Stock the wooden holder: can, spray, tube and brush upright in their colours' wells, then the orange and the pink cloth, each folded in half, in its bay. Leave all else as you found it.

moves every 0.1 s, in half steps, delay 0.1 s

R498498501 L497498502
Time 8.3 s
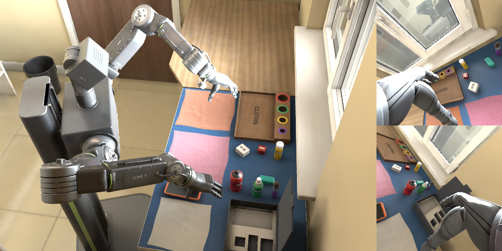C547 R503755414500600500598500518081t513490603i518589604m503590605r489590602l476588586e418684378 L525744513500600500402500482081t513510603i518411604m503410605r489410602l476412586e455692569

B501502496
B503506486
R497498502 B506512472
B509518457
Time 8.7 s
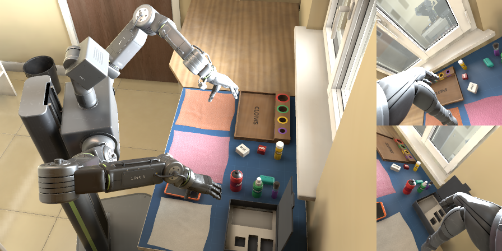C547 R502755412500600501599500514081t513490603i518589604m503590605r489590602l476588586e415684379 L526744510500600500401500486081t513510603i518411604m503410605r489410602l476412586e459692569

B512524445
B514528435
L498500501 B516531428
B517532423
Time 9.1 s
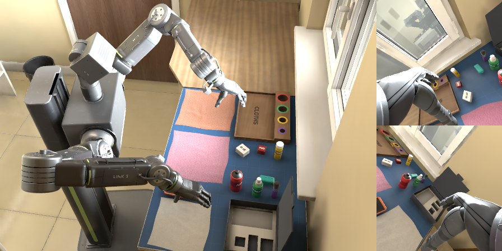C547 R491755406500600500600500497081t513490603i518589604m503590605r489590602l476588586e400684389 L533744498500600500400500503081t513510603i518411604m503410605r489410602l476412586e477692568

B517533422
B517532423
B516530427
B514527435
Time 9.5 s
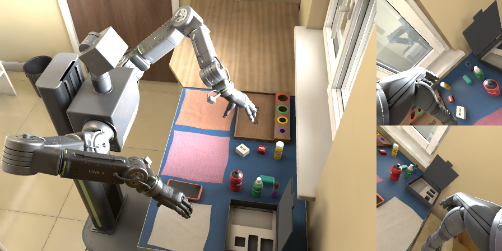C547 R477755401500600500597500475081t513490603i518589604m503590605r489590602l476588586e385684404 L539744481500600500403500525081t513510603i518411604m503410605r489410602l476412586e499692561

B512523445
B509519457
B506513470
B503507485
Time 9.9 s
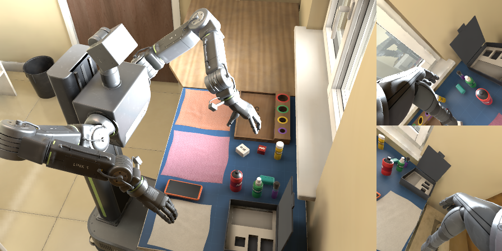C547 R469755399500600500593500462081t513490603i518589604m503590605r489590602l476588586e377684414 L540744471500600500407500537081t513510603i518411604m503410605r489410602l476412586e511692556

hold
hold
hold
hold
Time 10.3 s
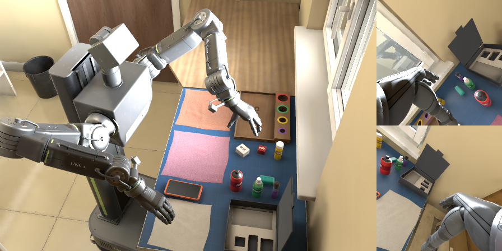C547 R468755399500600501592500462081t513490603i518589604m503590605r489590602l476588586e377684415 L540744470500600500408500538081t513510603i518411604m503410605r489410602l476412586e512692555

hold
L497508500499510498500t500497501i500504501m500504500r500504500l500503502
L496518495496520498500t500496501i500505501m500505500r500505500
L493530490495534496500t500495501i500505501m500505500r500505500l500503502
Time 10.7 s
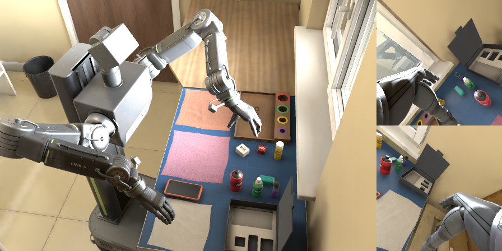C547 R468755399500600500592500462081t513490603i518589604m503590605r489590602l476588586e377684415 L540745470500600500409500542081t513508604i518415605m503414605r490414602l476414587e512693556

L495538489493544497500t500495500i500503500m500504500r500504500l500503502
L493542487492548496500t500490502i500505501
L492546486492550496500t500499500i500501500
L492546486492550496500e522540521
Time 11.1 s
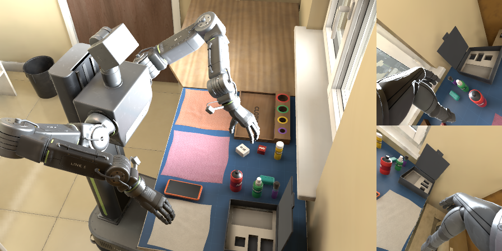C547 R468755399500600500592500462081t513490603i518589604m503590605r489590602l476588586e377684415 L539751467502600496422504562069t513500605i518419606m503417605r490417602l476417589e516698559

L491546484492552496500
L493544483492552496500
L493546483492552496500
L494544485492552496500
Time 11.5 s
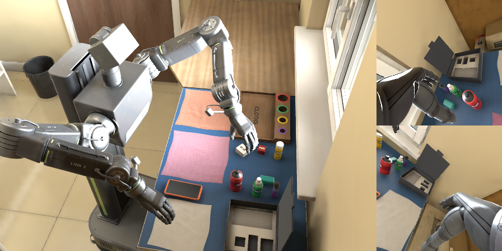C547 R468755399500600500592500462081t513490603i518589604m503590605r489590602l476588586e377684415 L538759464502600492443508581073t513503605i518418606m503417605r490417602l476417589e520705562

L494546485490552497500
L494544485490550497500
L494546485489550495500e518556502
L493546483491550494500
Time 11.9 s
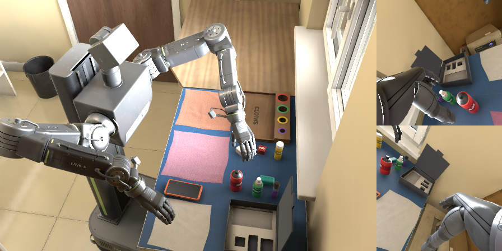C547 R468755399500600500592500462081t513490603i518589604m503590605r489590602l476588586e377684415 L537766461501599487467513594073t513503605i518418606m503417605r490417602l476417589e523714563

L493546483491552494500
L493544483492552496500
L494544485492550496500
L493538487492544496500
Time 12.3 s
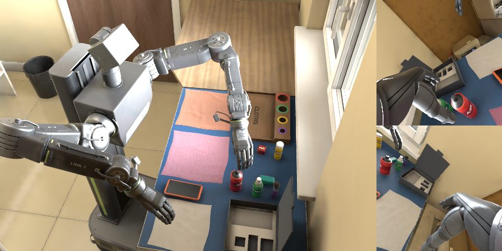C547 R468755399500600500592500462081t513490603i518589604m503590605r489590602l476588586e377685415 L536774458499598482498518598073t513503605i518418606m503417605r490417602l476417589e526725562

L496532491493536497500
L496520495
L496510498497512500500
hold
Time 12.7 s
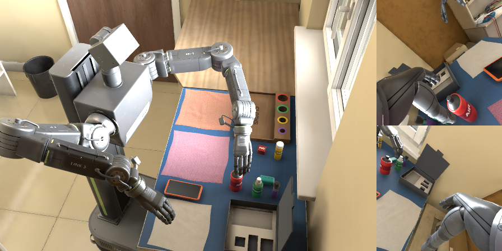C547 R468755399500600500592500462081t513490603i518589604m503590605r489590602l476588586e377685415 L536777457497598480510520598073t513503605i518418606m503417605r490417602l476417589e527732560

hold
L500498503
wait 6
L498498504
hold
hold
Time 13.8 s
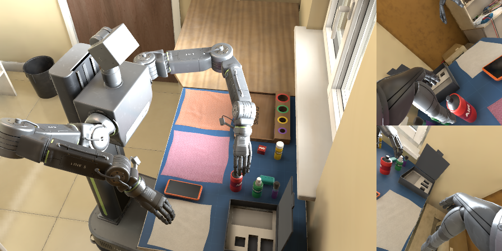C547 R468755399500600500592500462081t513490603i518589604m503590605r489590602l476588586e377685415 L536777457497598480511520597073t513503605i518418606m503417605r490417602l476417589e527733560

hold
L497516500
L496536498
L496558498e502526489
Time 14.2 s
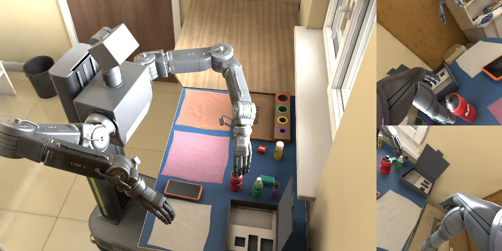C547 R468755399500600500592500462081t513490603i518589604m503590605r489590602l476588586e377685415 L535780456497598480511520597073t513503605i518418606m503417605r490417602l476417589e527734560

L497570500e502530489
L498568501
L497558502
L497536502
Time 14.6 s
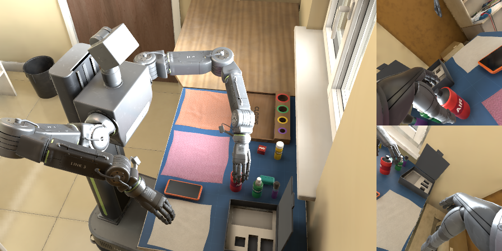C547 R468755399500600500592500462081t513490603i518589604m503590605r489590602l476588586e377684415 L535790456497598480511520597073t513503605i518418606m503417605r490417602l476417589e527738559

L497520502
hold
hold
hold
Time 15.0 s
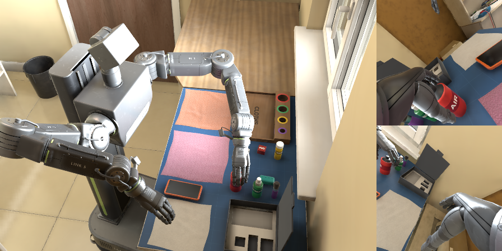C547 R468755399500600500592500462081t513490603i518589604m503590605r489590602l476588586e377684415 L535793456497598480511520597073t513503605i518418606m503417605r490417602l476417589e527740559

hold
Lt500495500i500505500m500506500r500506500l501503501
Lt500489500i500510500m500511500r500511500l501508503
Lt500489500i500511500m500512500r500512500
Lt500489500i500511500m500512500r500512500l500509502
Lt500489500i500511500m500512500r500512500l500512501
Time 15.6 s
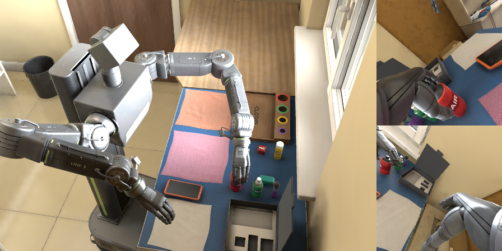C547 R468755399500600500592500462081t513490603i518589604m503590605r489590602l476588586e377684415 L535793456497598480511520597052t513493605i518429606m503429605r490429602l477425591e527740559

Lt500490500i500511500m500512500r500512500l500512500
Lt500501500i500502500m500502500r500505500
Lt500494499i500502499m500500499
Lt500485498i500504499m500501499
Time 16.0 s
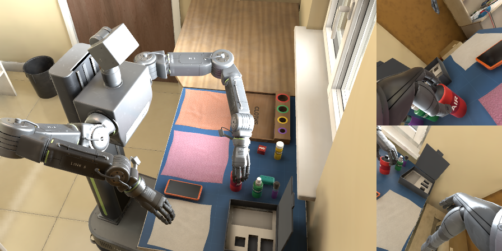C547 R468755399500600500592500462081t513490603i518589604m503590605r489590602l476588586e377684415 L535792456497598480511520597042t513490605i518436606m503436606r490440602l477438592e527740559

Lt501481497i500507499m500503499
L498482501i499508499m500505499
L498454501t501482496i499512498m500509498r500503500l500503500
L498428501i499513498
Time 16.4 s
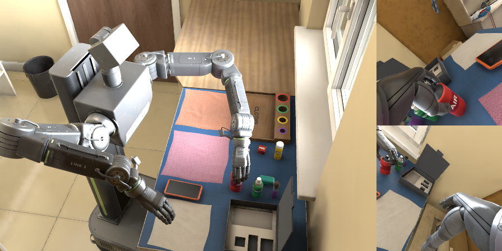C547 R468755399500600500592500462081t513490603i518589604m503590605r489590602l476588586e377684415 L535792456497598480511520597039t513486605i518435606m503434605r490440602l477438592e527739559

L500418503
L500428503e498460504
L500454503e498472501
Le499482498
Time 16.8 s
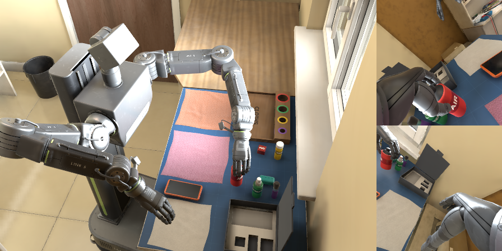C547 R468755399500600500592500462081t513490603i518589604m503590605r489590602l476588586e377685415 L535780456497598480511520597039t513487604i517436606m503435605r489442602l477441592e527733560

hold
hold
hold
L513498528500490500500
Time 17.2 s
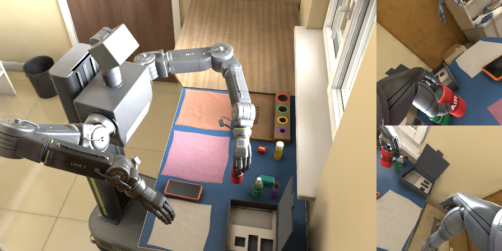C547 R468755399500600500592500462081t513490603i518589604m503590605r489590602l476588586e377685415 L535779456497598480511520597039t513487604i517436606m503436605r489442602l477441592e527732560

L528498556500480500500
L548496591500468500500
L559496613500460500500
L567496627500454500500
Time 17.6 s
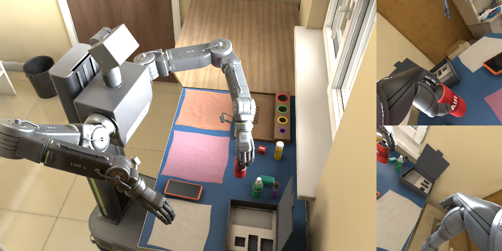C547 R468755399500600501592500462081t513490603i518589604m503590605r489590602l476588586e377685415 L543778469501598480494520598039t513487604i517436606m503436605r489442602l477441592e525730570

L570498632503450500500e470478605
L570496632503450500500e465482602
L570496632503450500500e462486594
L570498632501450502500e460496588
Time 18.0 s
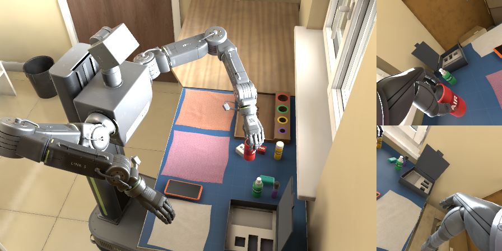C547 R468755399500600501592500462081t513490603i518589604m503590605r489590602l476588586e377684415 L554778490506598482468519593039t513487604i517436606m503436605r489442602l477441592e520727587

L572498633501450502500e458500582
L570496632501450502500e458504575
L570496632502450499500e458504568
L572496631502452499500
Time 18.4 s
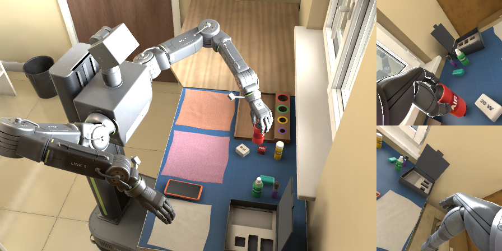C547 R468755399500600500592500462081t513490603i518589604m503590605r489590602l476588586e377684415 L564778508509598483447519583039t513487604i517436606m503436605r489442602l477441592e513728600

L573498632502452499500
L573498632503450500500
L572496631503450500500
L572496631503450500500
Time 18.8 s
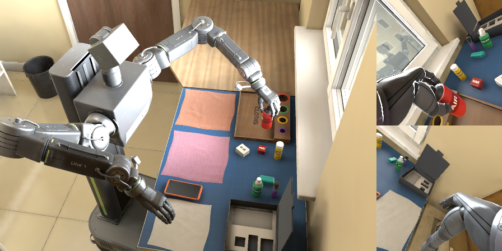C547 R468755399500600500592500462081t513490603i518589604m503590605r489590602l476588586e377684415 L576778529513598487427518566039t513487604i517436606m503436605r489442602l477441592e507730608

L572496631503450500500e475506528
L572496631502450499500e481504521
L572496631502450499500e486502515
L571496629502450499500t500481496i500511498m501508498r500502499e493502507
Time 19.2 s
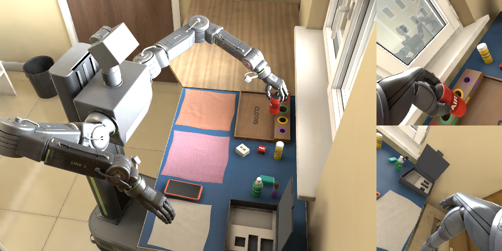C547 R469755399500600500592500462081t513490603i518589604m503590605r489590602l476588586e377684415 L587778549515598491412517544039t513487604i517436606m503436605r489442602l477441592e503731612

L570498625503452500500e500502500
L560502607503460500500e502498496
L546510585502470499500
L533518560502480499500
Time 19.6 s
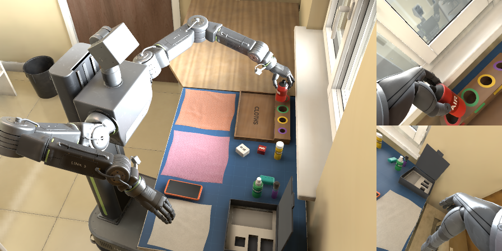C547 R469755399500600500592500462081t513490603i518589604m503590605r489590602l476588586e377684415 L598778567516599496404517523039t513487604i518436606m503436605r489443602l477441592e503731612

L522524541
L512520523
hold
hold
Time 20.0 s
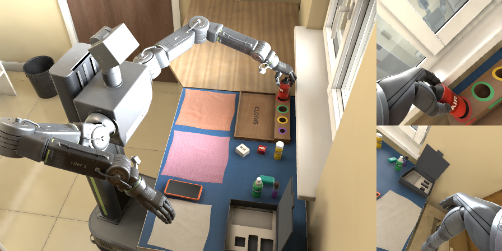C547 R469755399500600500592500462081t513490603i518589604m503590605r489590602l476588586e377684415 L601782573516599497403517518039t513487604i518436606m503436605r489443602l477441592e504732612

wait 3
L499496498500498500500
hold
hold
L497498500
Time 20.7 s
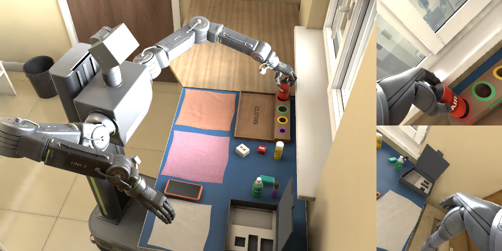C547 R469755399500600500592500462081t513490603i518589604m503590605r489590602l476588586e377684415 L601782573516599497403517517039t513487604i518436606m503436605r489443602l477441592e504732611

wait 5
L496496498
hold
hold
hold
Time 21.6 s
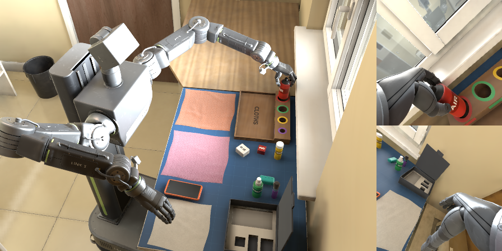C547 R469755399500600500592500462081t513490603i518589604m503590605r489590602l476588586e377684415 L600782572517599497403517517039t513487604i518436606m503436605r489443602l477441592e504732611

hold
L499506498
L499514498497500500500
L498524497
L498532497
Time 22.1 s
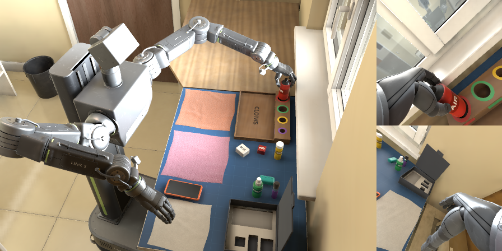C547 R469755399500600500592500462081t513490603i518589604m503590605r489590602l476588586e377684415 L601784572517599496403517517039t513487604i518436606m503436605r489443602l477441592e504732611

L499538498
L497540500
L497530500
hold
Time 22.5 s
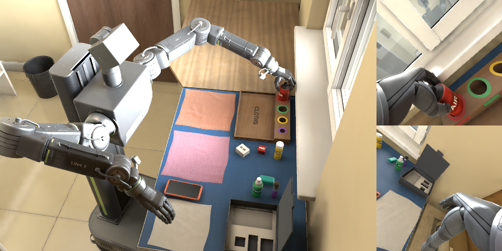C547 R469755399500600500592500462081t513490603i518589604m503590605r489590602l476588586e377684415 L601790572517599496403517517039t513487604i518436606m503436605r489443602l477441592e505734611

hold
hold
hold
L498500501500502500500t501490499i499506499m501504499r500501500
L498498501t500500501i500501500m500501500r500501500
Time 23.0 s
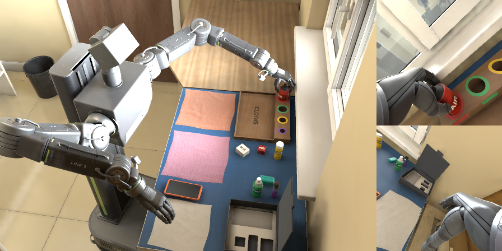C547 R468755399500600500592500462081t513490603i518589604m503590605r489590602l476588586e377684415 L600791572517599496403517517039t513487604i518436606m503435605r489443602l477441592e505734611

L498498501500504500500t500501500i500499500m500499500r500499500l500499500
L498498501500504500500t500501500i500498500m500498500r500498500l500498500
L498498501500504500500t500501499i500497500m500497500r500497500l500497500
L498494501t500502500i500497500m500497500r500496500l500496500
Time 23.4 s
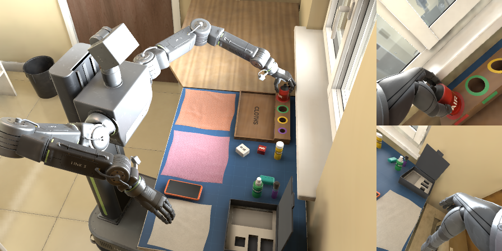C547 R469755399500600500592500462081t513490603i518589604m503590605r489590602l476588586e377684415 L601791572516599495403517520044t513490605i518434606m503433605r489441602l477439592e505734611

L497474500500502500500t500507500i500492500m500492500r500487500l500487500
L498450497500502500500t500509500i500489500m500490500r500485501l500485499
L492420481500508500500r500486500
L484404460500514500500
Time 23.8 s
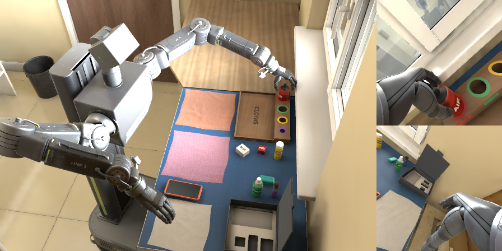C547 R469755399500600500592500462081t513490603i518589604m503590605r489590602l476588586e377684415 L600785572516599495404517521062t513498604i518423606m503424606r489426603l477424591e504733611

L471420425499526498500l500498500e499476498
L457450393499536498500e504478492
L448480370499544498500r500499500l500498499
L445496359500548500500
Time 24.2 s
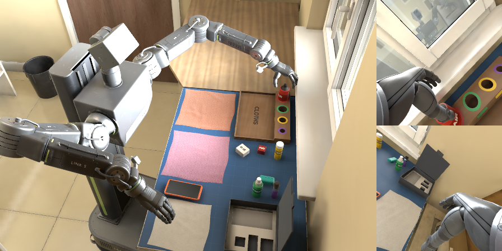C547 R468755399500600500592500462081t513490603i518589604m503590605r489590602l476588586e377684415 L595775558516598492409518536065t513499604i518422606m503423605r489422602l477423591e505730611

L443502356500550500500l500498499
L443504356500550500500
L443504356497550500500e534494458
L443506356497550500500e536492451
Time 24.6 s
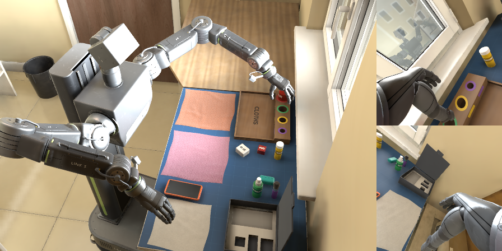C547 R469755399500600500592500462081t513490603i518589604m503590605r489590602l476588586e377685415 L586776532513598488424518562065t513499604i518422606m503423605r489422602l478424591e509729605

L442506355497550500500e541490441
L442506355499550498500
L443506356499550498500
L443504356497550500500
